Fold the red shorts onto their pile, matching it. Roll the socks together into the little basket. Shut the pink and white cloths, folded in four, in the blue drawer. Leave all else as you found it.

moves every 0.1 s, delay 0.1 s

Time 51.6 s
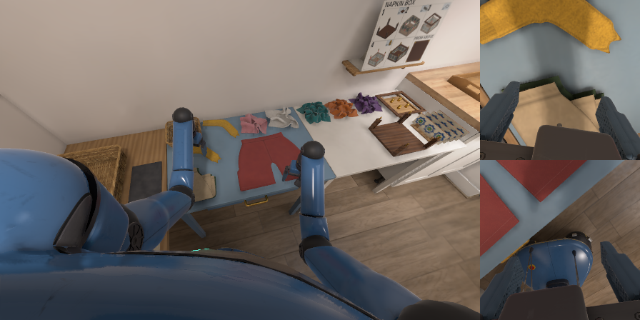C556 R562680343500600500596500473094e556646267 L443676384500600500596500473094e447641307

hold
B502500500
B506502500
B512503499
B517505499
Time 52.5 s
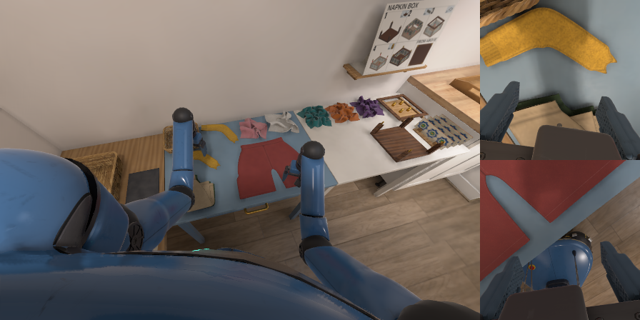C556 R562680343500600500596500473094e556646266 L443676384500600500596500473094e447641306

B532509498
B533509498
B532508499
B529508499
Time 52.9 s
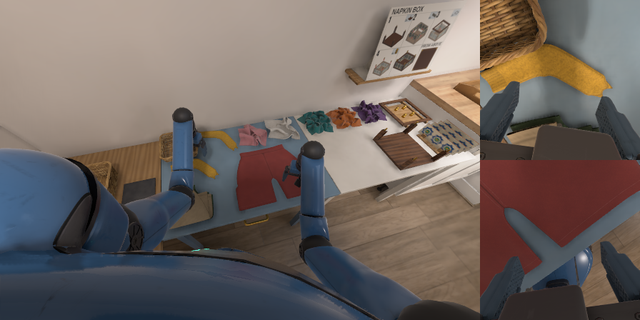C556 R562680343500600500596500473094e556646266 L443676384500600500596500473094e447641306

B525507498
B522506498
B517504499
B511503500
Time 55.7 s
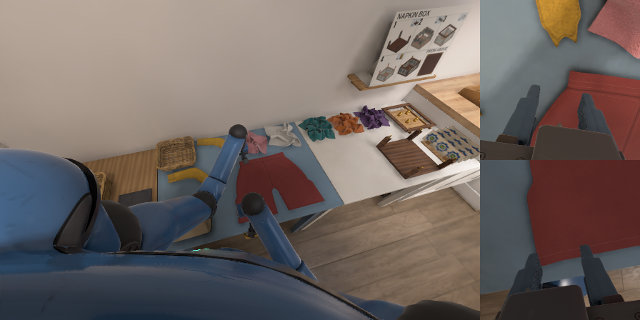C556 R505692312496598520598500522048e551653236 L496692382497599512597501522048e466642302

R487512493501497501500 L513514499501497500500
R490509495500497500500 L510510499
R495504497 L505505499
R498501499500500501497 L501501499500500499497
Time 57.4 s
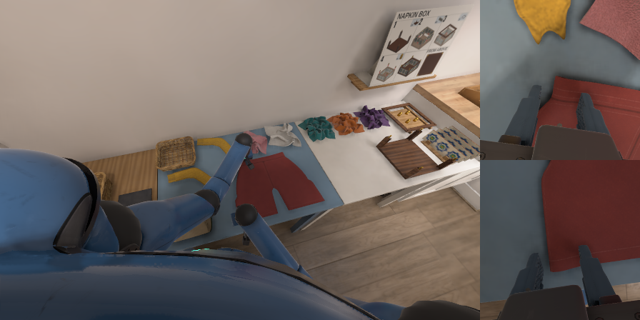C556 R500704308494597522597500526045e553653233 L501705383497599513597500526045e469640303

R500508499 L500508502
R500504499
L500501500
hold
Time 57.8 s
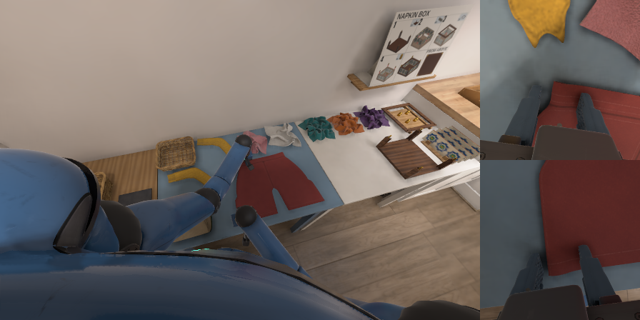C556 R500707309494597522597500526045e553653233 L501707384497599513597500526045e469640305

R500502500499500500500
hold
R500502500499500500493 L499501500500500501494
hold
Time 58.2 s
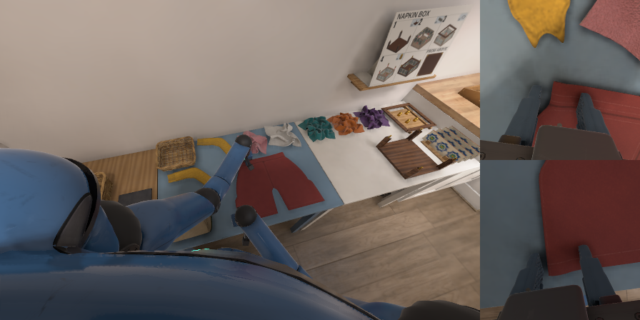C556 R500707309495597522597499526045e553653233 L501707384497599513597500526045e469640305

L500501500
hold
hold
hold
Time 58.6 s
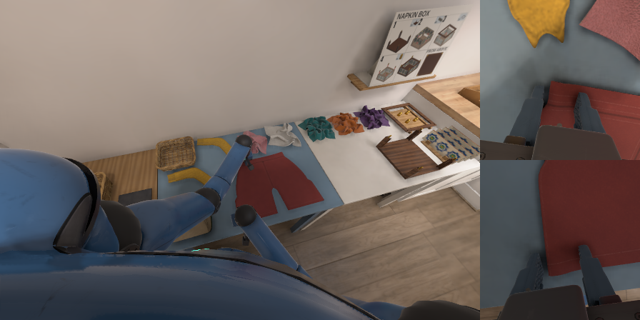C556 R500707309495598521597499526045e553653234 L501707384497599513597500526039e470640305

hold
R500501499500500501500
R500501499500500501492 L499501500500500500492
hold
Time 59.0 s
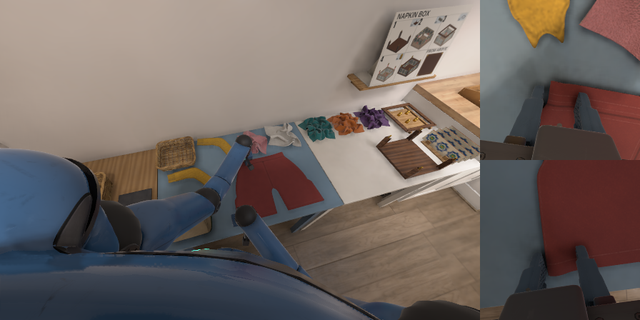C556 R500707309494597522597500526032e553653233 L501707384497599513597500526039e469640305

L499501500500500500491
hold
hold
hold
R500502500500500500492 L500501499500500501493
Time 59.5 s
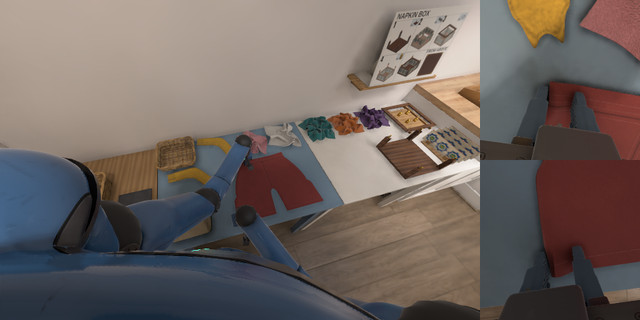C556 R500707309494597522597500526030e553653233 L501707384497599513597499525030e469640305

hold
hold
hold
hold
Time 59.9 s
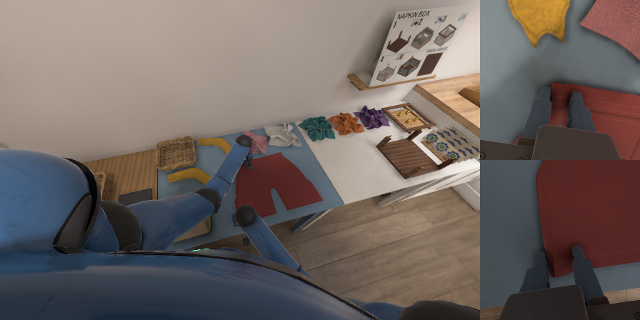C556 R500707309495597522597499526024e553653233 L501707384496599513597500526023e469640305

L499501500
R499502500499500501492 L499501500500500500492
hold
R500502499500500500500
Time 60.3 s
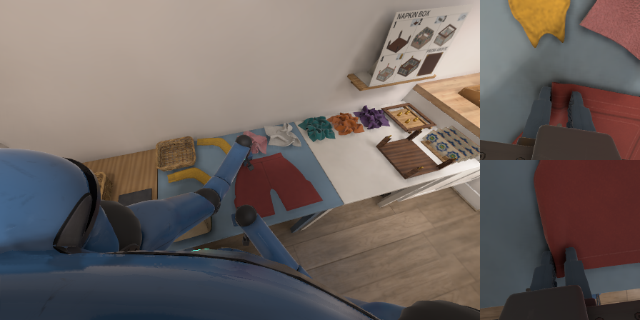C556 R500707309494597522597500526015e553653233 L501707384497599513597500526023e469640305

hold
hold
hold
R500502499499500500494 L500501500500500500493
hold
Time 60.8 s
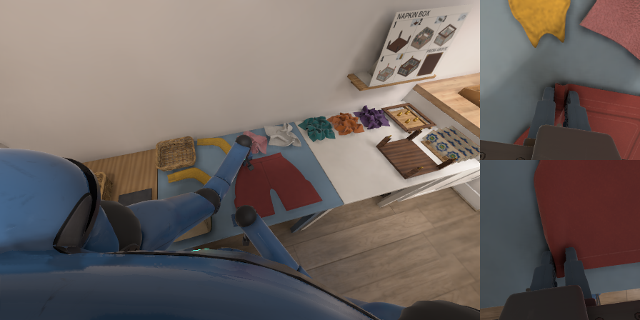C556 R500707309494597522596500526015e553653233 L501707384497599513597500526016e469640305

R500502500500500500494
hold
R500502499
R500502499499501501494 L500502500500500500495
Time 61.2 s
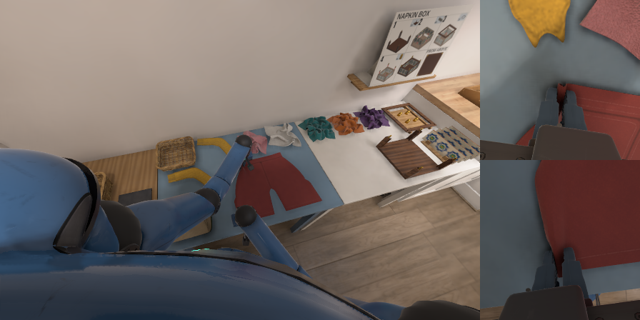C556 R500707309495597522596499526011e553653233 L501707384497599513597500526009e469640305

R500502500499501501494 L499502500500500500495
L499502500
hold
hold
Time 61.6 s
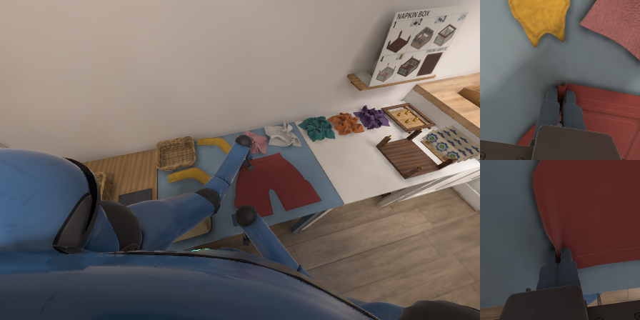C556 R500707309494597522597500525004e553653233 L501707384497599514597500526008e469640305

hold
R500502499500499500490
hold
hold
R501497500 L501497500
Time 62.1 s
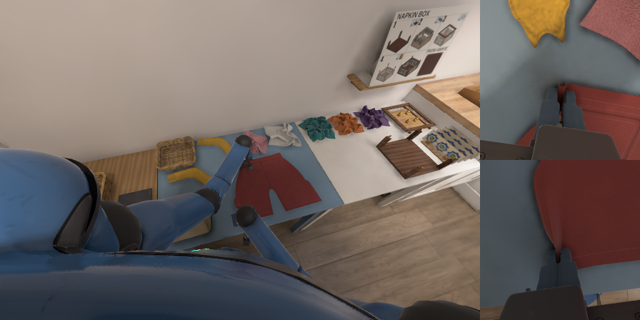C556 R500707309494597522597500526004e553653233 L501707384497599514597500526008e469640305

R503491501 L503491501
R504485501 L505486502
R505481501 L507483502
R506480502 L508482502
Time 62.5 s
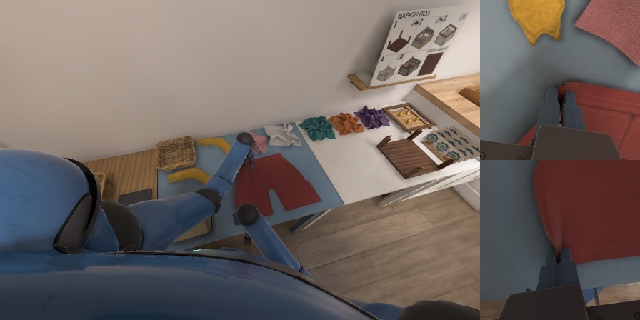C556 R502702309494597522596500526004e553653232 L503703384497599513597500526008e470640304

R506480502 L508482502
R508481503 L510484503
R510482504 L512485504
R513482504 L514486504
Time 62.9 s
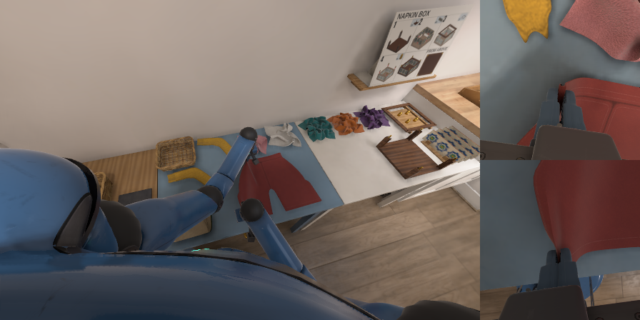C556 R506693310494597522596500526004e553653233 L508695386497599514597500526008e473637307

R515482504 L516487504
R517483505 L518488504
R518484506 L518489505
R520486506 L520492505499500502500
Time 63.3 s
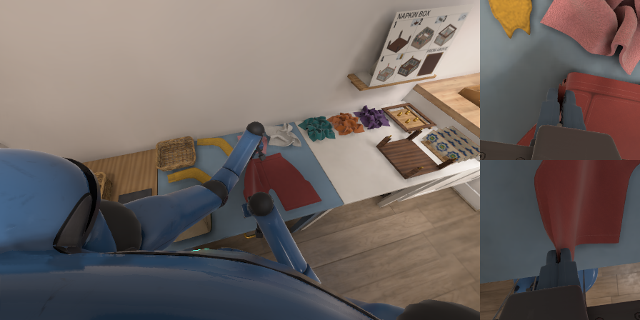C556 R512686312493597522596501526004e553653233 L514690387497599513597500526008e476635309

R521487507 L522493505499500503500
R521489507 L521495505499500504500
R518492505 L517496504499500504500
R510495502 L510497503
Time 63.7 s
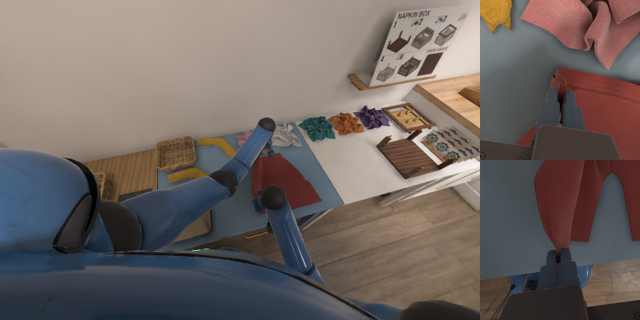C556 R521681315493597522596501526004e553653233 L523688389491599512597505526008e483628315

L503499501500500501500
hold
R499500500
hold
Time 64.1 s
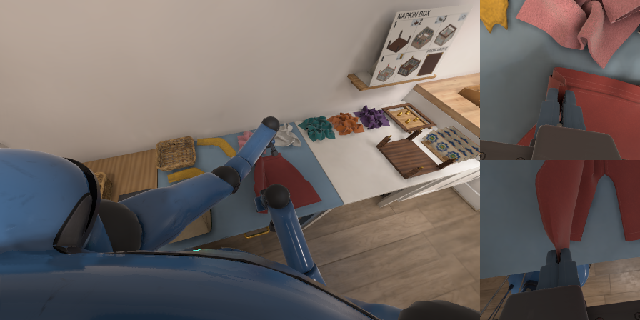C556 R523680315494597522596500526004e553653234 L525687390490599511596507526008e486624317

hold
hold
hold
hold
hold
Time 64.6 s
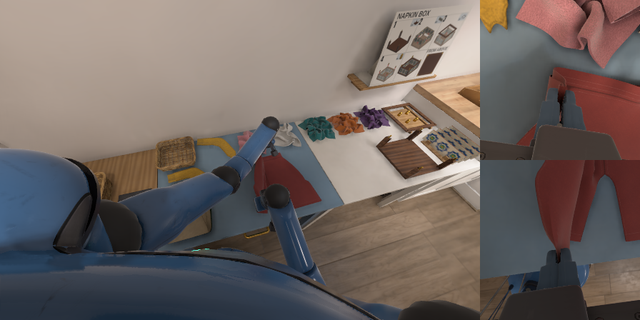C556 R522680315494597522596500526004e553653234 L525687390490599511596507526008e486624317

hold
L499500500 B500499500
L498500499 B501498500
L497499499 B502497500
L496499499 B503496500
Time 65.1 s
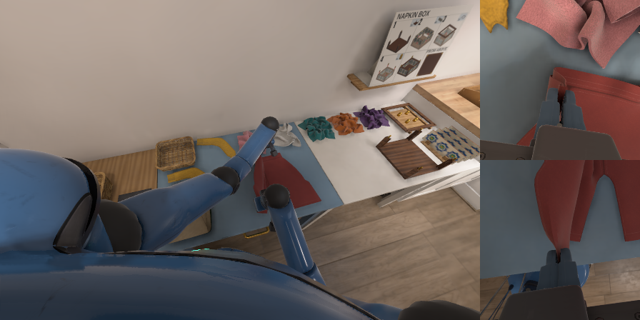C556 R523680315494597522596500526004e553653234 L524687390490599511596507526008e486625317

L494500498 B503495500
L492501498 B504493500
L491500497 B505492500
L491499497 B505492500
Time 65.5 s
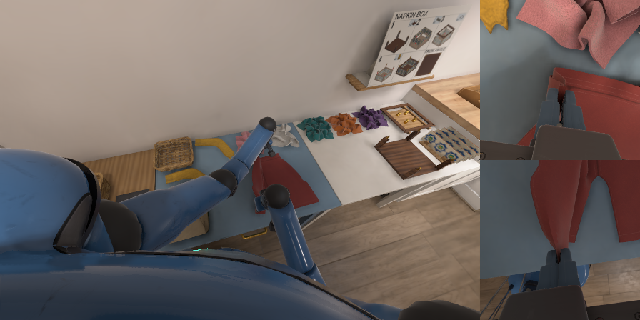C556 R523680315494597522596500526004e553653233 L521687389490599511596507526008e484627315

L490500497 B505491499
L488500497 B506490499
L487500496 B507489500
L487500496 B507488500
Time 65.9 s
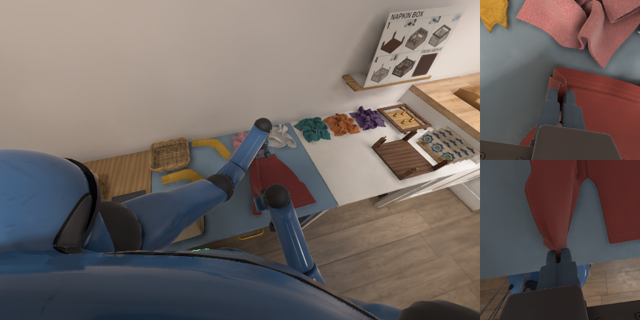C556 R522680315494597522596500526004e552653233 L516687387490599511596507526008e480630313

L487500496 B508487500
L486500496 B508487500
L485500496 B508487500
L484500496 B508487499
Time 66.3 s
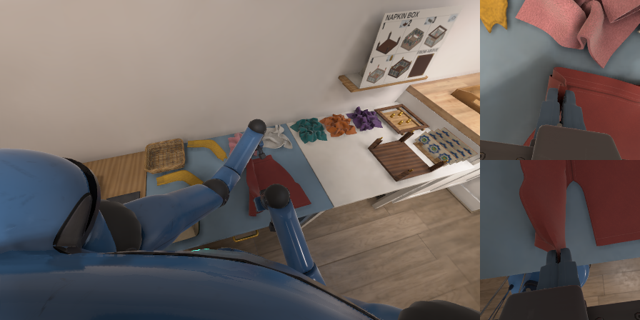C556 R522680315494597522596500526004e553653233 L509687385490599511596507526008e476635309

L484500495 B509486499
L484500495 B509486500
L484500495 B508486500
L485500496 B508486500
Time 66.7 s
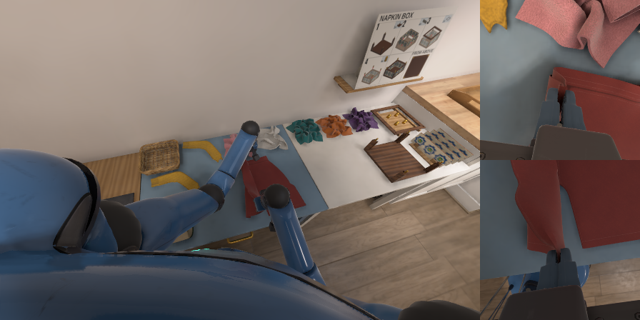C556 R522680315494597522596500526004e552653233 L503687384490599511596507526008e472637307

L484499495 B509486500
L484499495 B509486499
L485500496 B508487499
L485500497 B508487500
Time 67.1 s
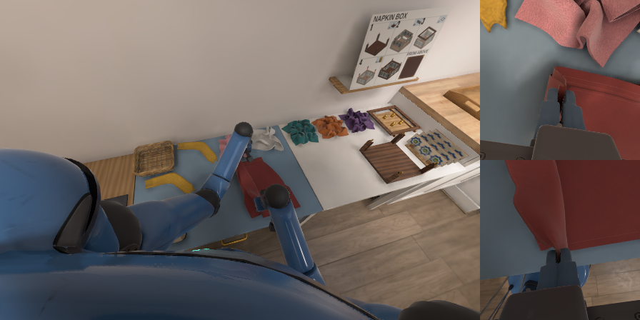C556 R522680315494597522596500526004e552653233 L496687382490599511596507526008e468640303

L485500496 B508487500
L486500495 B507488500
L488499496 B507489500
L488500497 B506489500
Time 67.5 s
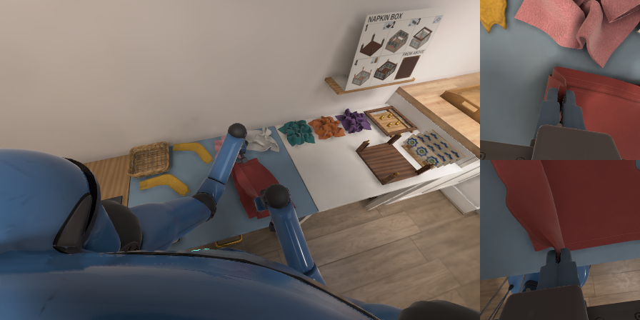C556 R522680315494597522596500526004e552653233 L490687380490599511596507526008e465642301

L489500497 B506490499
L490500497 B505491499
L491499498 B505492500
L492500498 B504493500
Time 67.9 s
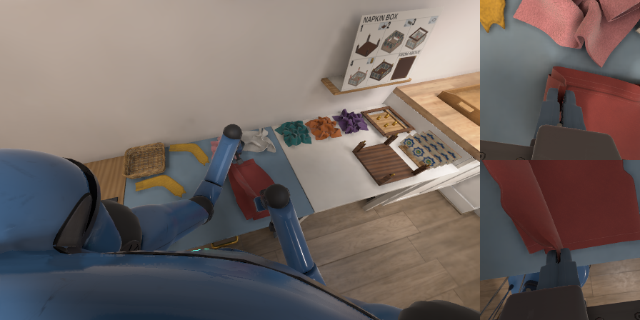C556 R522680315494597522596500526004e552653233 L485687379490599511596507526008e463644299

L493500498 B504495500
L494500498 B503496500
L495499499 B502496500
L497499499 B501497500
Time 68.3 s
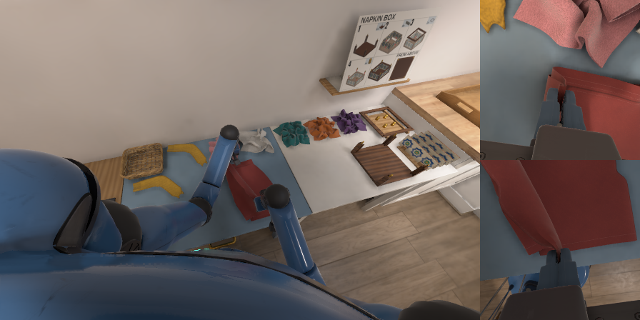C556 R522680315494597522596500526004e553653233 L483687378490599511596507526008e462644298

hold
hold
L499500500
hold
